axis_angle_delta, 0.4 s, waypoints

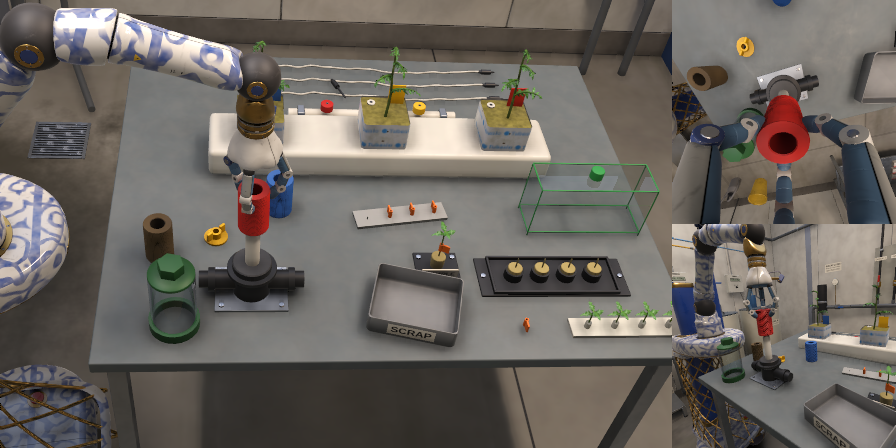R 566 -82 259, 0 0 -100, 61 -80 0, 44, tips 0 -31 146, 26 15 146, -26 15 146. Base. Camera 401 -1164 1326, 20 67 -72, 98 -19 9

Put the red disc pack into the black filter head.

position: 0.0 0.0 -2.7; gripper: 2.9; thumb: 0.0 3.0 -1.4; index: -3.4 -2.4 -2.3; middle: 3.4 -2.4 -2.4
base: 0.0 0.0 0.0
